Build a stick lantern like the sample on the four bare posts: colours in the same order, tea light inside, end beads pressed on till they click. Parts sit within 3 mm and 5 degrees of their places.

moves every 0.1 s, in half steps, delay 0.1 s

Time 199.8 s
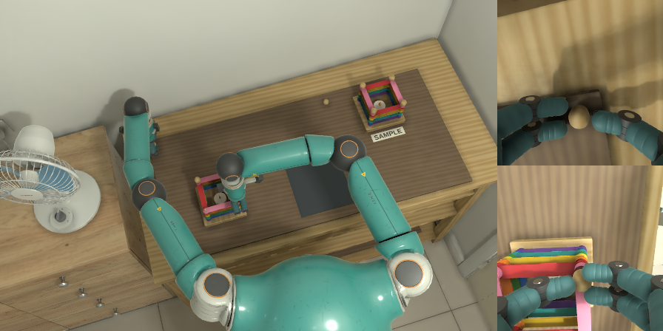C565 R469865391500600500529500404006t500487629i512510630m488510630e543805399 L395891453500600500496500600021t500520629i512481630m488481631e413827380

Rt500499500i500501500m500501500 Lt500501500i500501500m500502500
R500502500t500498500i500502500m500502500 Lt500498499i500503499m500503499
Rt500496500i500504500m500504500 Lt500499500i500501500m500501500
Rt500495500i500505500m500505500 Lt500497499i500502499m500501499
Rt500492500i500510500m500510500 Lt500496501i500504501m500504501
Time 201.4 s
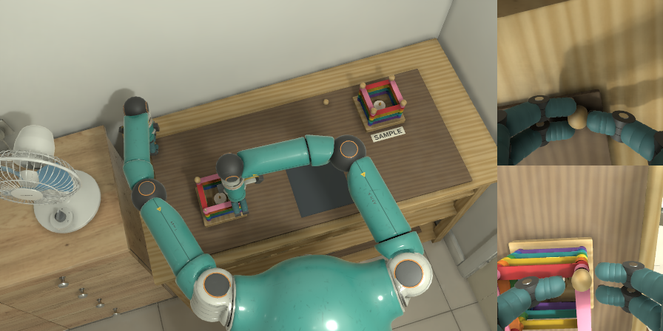C565 R469866391500600500529500404026t500478629i512521631m488521631e543806399 L395891453500600500496500600008t500514628i512488630m488488630e413827380

hold
R500498500
R500486500 L500498500
R504474504 L500496500
R524474515 L500494500
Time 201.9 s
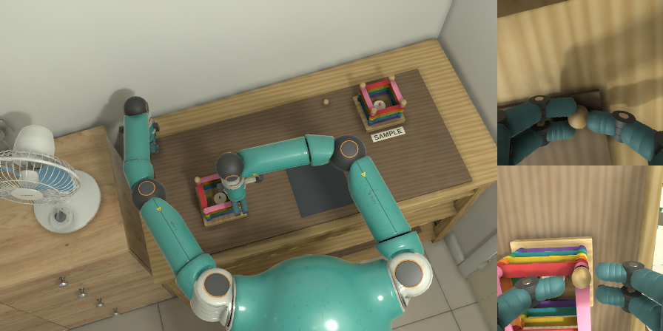C565 R469864391500600500529500404026t500478629i512521631m488521631e543805399 L395890453500600500496500600008t500514628i512489630m488489631e413827380

R549482529 L500494500
R575492542498502500500 L502490500
R589496551t500498500i500502500m500502500 L504482500
R598498555500502500500 L516468494
R598498555t500498500m500502500 L532456485
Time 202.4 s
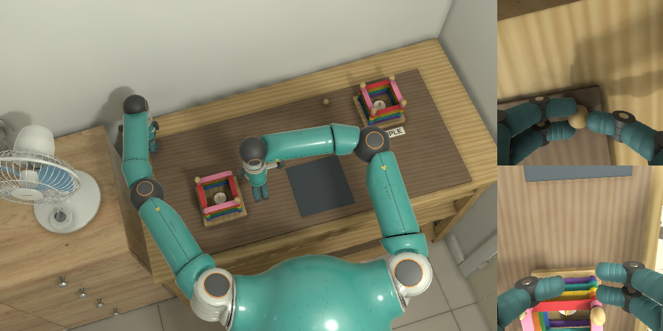C565 R483860400500600500528500404026t500478629i512521631m488521631e558803404 L396888452500600500496500600008t500514628i512489630m488489631e412825380

R596498553500502498500 L555448472500498500500
R596500555 L577446462
R596500555 L589454457500498500500
R598500555500502500500e586498492 L595462453
R596500555 L597468453500498498500e483476480
